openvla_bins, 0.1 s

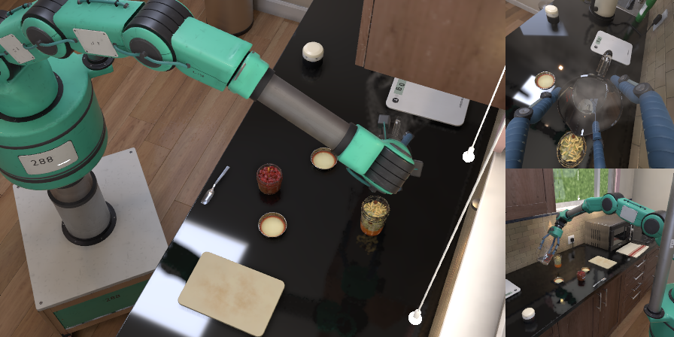R 323 -28 1540, 21 -9 97, 64 -74 -21, 108. Camera 1430, -3 -57 -82

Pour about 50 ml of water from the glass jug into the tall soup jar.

128 128 128 128 128 128 196
